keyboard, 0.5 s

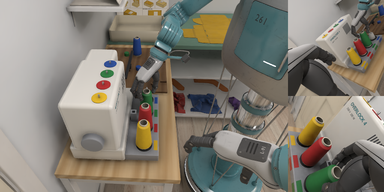R 8 479 552, -1 100 0, -80 -1 -60, 45, tips 15 16 124, 22 76 126, 4 77 126. L 149 370 214, -8 96 26, 82 21 -53, 96, tips 15 12 123, 21 -106 124, 4 -106 125. Base. Camera 624, 0 66 75, 100 0 0

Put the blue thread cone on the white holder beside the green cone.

R> a6 r20 w82 e9 z10 index -1 0 0
